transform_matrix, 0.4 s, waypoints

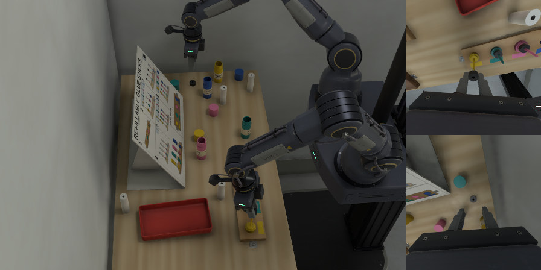R 550 -397 110, 0 0 -100, -19 -98 0, 42. L 413 267 124, -24 9 -97, -35 -94 0, 22. Base. Camera 636 1059 1430, -6 -64 -77, -100 7 1
right matrix: 0.981 -0.193 0.002 0.550 -0.193 -0.981 0.000 -0.397 0.002 0.000 -1.000 0.110; gripper: 0.042
left matrix: 0.904 -0.351 -0.244 0.413 -0.340 -0.936 0.088 0.267 -0.259 0.003 -0.966 0.124; gripper: 0.022
base: 0.000 0.000 0.000

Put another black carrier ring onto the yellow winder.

right matrix: 0.981 -0.193 0.002 0.550 -0.193 -0.981 0.001 -0.396 0.001 -0.001 -1.000 0.107
left matrix: 0.901 -0.358 -0.247 0.413 -0.345 -0.934 0.094 0.266 -0.264 0.000 -0.964 0.110; gripper: 0.000
base: 0.000 0.000 0.001
